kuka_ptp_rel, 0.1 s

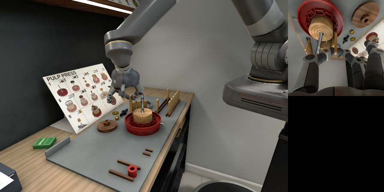R joints -68 39 -15 96 -45 67 14, 480 380 170, 37 -39 -84, 76 65 3, 3, tips 0 -16 175, 30 94 176, 0 11 177, -30 95 176. Torso joints 797. Base. Camera -89 778 429, 71 -61 -35, -65 -76 -2

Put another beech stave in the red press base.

PTP_REL {A1 0.07, A2 0.64, A3 0.09, A4 -0.09, A5 0.12, A6 -0.55, A7 0.48}
GRIP(0.0)
